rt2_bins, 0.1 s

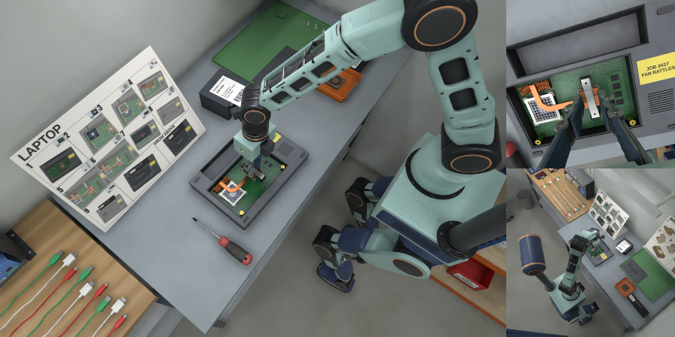R 434 235 45, 0 3 -100, -4 -100 -3, 28. Base. Camera 179 574 884, 27 -36 -89, -79 -61 0

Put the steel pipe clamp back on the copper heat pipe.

0 128 128 129 128 128 128 203 128 128 128
